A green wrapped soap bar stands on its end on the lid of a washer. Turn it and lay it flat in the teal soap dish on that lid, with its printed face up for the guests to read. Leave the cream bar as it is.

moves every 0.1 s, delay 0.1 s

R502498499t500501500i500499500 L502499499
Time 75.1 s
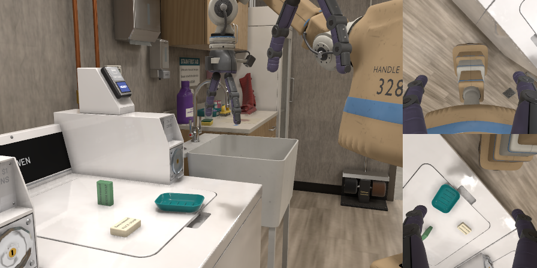C511 R507530471500600500540500408126t500426646i500574647e535444516 L530501384500600500460500592126t500575646i500426647e590433361

R495499502501498501500t500512500i500488500
R483499505502495503500
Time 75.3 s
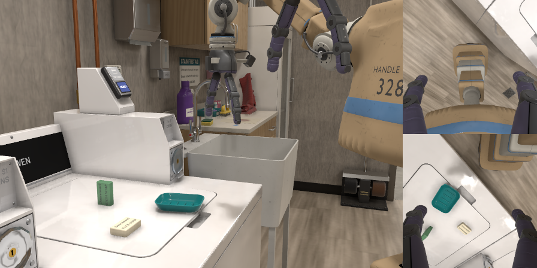C511 R506530471500600500541500409126t500429647i500571647e534444516 L530501384500600500460500592126t500575646i500426647e590433361

R470499509503491506500t500511499i500489499
R459499511503489507500t500507499i500490499
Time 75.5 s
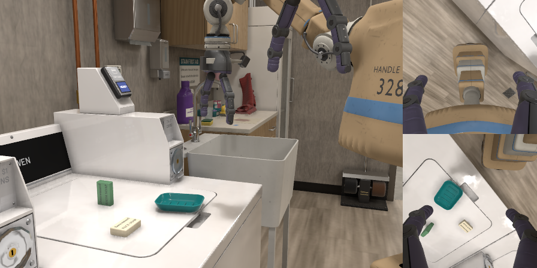C511 R500531473496600502546503411108t500438646i500562647e533444515 L530501384500600500460500592126t500575646i500426647e590433361

R451499514504487508500t500506500i500489500
R447499516505486509500t500506500i500488500
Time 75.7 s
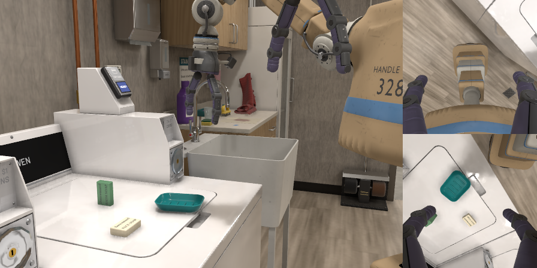C511 R490531476492600504554508416098t500442646i500556646e531444512 L530501384500600500460500592126t500575646i500426647e590433361

R445499517505486510500t500506500i500488500
R445499516505486510500t500507500i500495500e483512491
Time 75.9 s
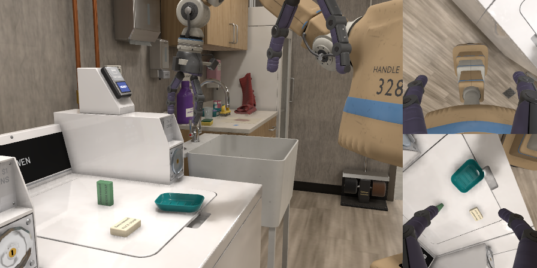C511 R481531479487599505560512421090t500444646i500550647e530444511 L530501384500600500460500592126t500575646i500426647e590433361

R445499516505486510500t500507500i500495500e482515491
R444501517505486510500t500508500
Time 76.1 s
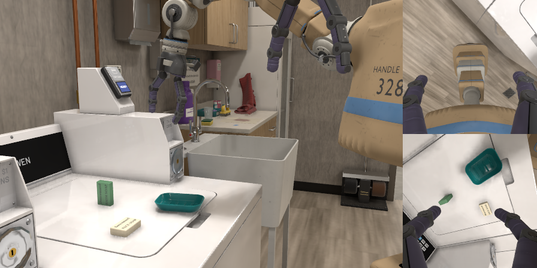C511 R466531483479597507568520429080t500450646i500546647e525447508 L530501384500600500460500592126t500575646i500426647e590433361

R444502517505485510500t500499500i500493500
R445504516505483511500t500509500i500478497
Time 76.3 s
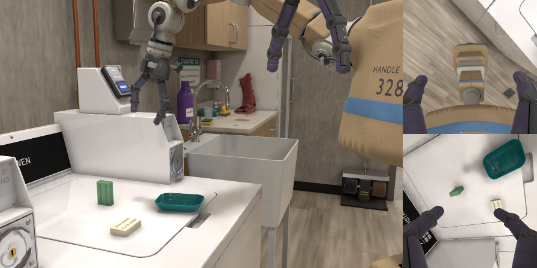C511 R454532487472596508573526437074t500453646i500544647e522450505 L530501384500600500460500592126t500575646i500426647e590433361

R449508515506482512500t500502500i500501500
R456513513506481513500t500503500i500505500
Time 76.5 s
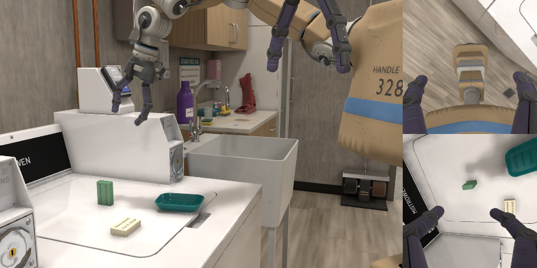C511 R445533489467594507577532445063t500455646i500534646e521451504 L530501384500600500460500592126t500575646i500426647e590433361

R468515509505482512500t500499500
R481516505504485511500
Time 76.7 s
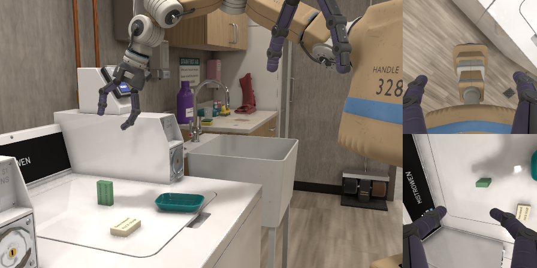C511 R435537493457590506582542460070t500456646i500542646e517456504 L530501384500600500460500592126t500575646i500426647e590433361

R492511501503490508500
hold
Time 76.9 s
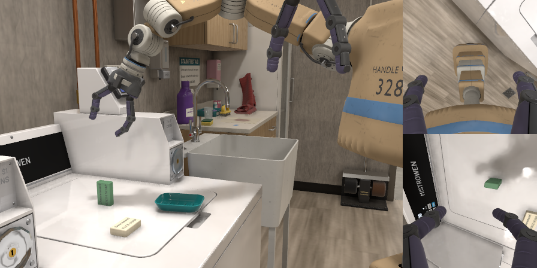C511 R433540493452588505582546466071t500456646i500543646e517457505 L530501384500600500460500592126t500575646i500426647e590433361

hold
R502498498
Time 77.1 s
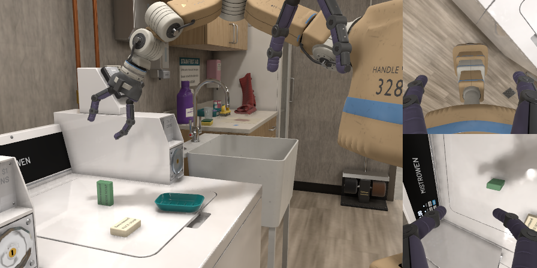C511 R433540493450587504582548469071t500456646i500543646e517458506 L530501384500600500460500592126t500575646i500426647e590433361

hold
hold
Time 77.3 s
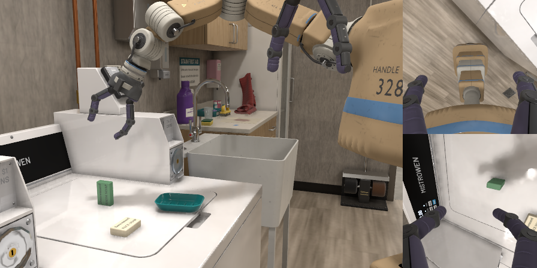C511 R432541493450587504582548469071t500456646i500543646e517458506 L530501384500600500460500592126t500575646i500426647e590433361

hold
R504497500
hold
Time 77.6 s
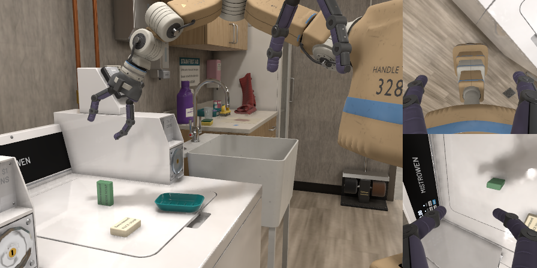C511 R432541493450587504582548468071t500456646i500543646e517458506 L530501384500600500460500592126t500575646i500426647e590433361

R503497499
hold
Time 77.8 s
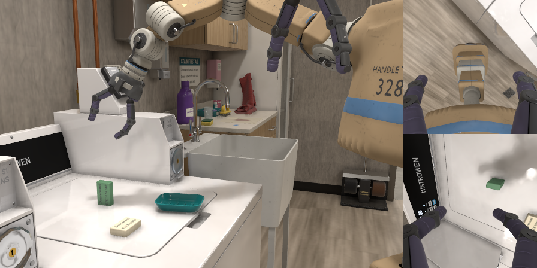C511 R433540493450587504582548468071t500456646i500543646e518458507 L530501384500600500460500592126t500575646i500426647e590433361

hold
hold
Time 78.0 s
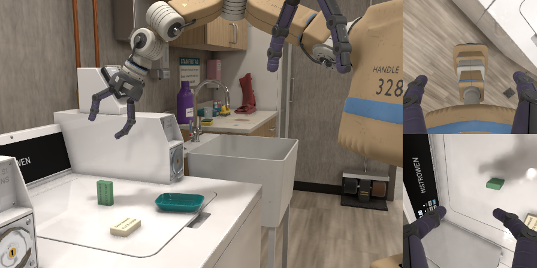C511 R433540493450587504582548468071t500456646i500543646e518458506 L530501384500600500460500592126t500575646i500426647e590433361

R502501500e498505498 L502503500e499505502
R502508500e498510496 L502509500e500510502
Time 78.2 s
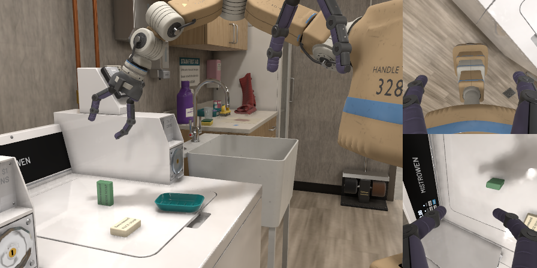C511 R433540493450587504582548468071t500456646i500543646e518458506 L530501384500600500460500592126t500575646i500426647e590433361

R502517499e498517495 L503517499e500517501
R502523499e498521495 L502523499e499522500
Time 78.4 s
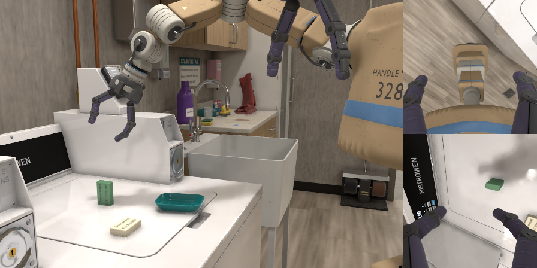C511 R433544493450587504582548468071t500456646i500543646e518461506 L531505384500600500460500592126t500575646i500426647e591436361

R502525499e497524496 L502526499e498523499
R502523500e498523497 L502524499e498523500
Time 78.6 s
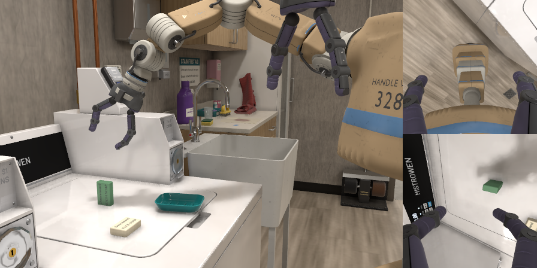C511 R433550493450587504582548468071t500456646i500543646e517466505 L530511384500600500460500592126t500575646i500426647e591440361

R502520500e498522497 L502520499e499522501
R502517499e499521497 L502518500e499522502
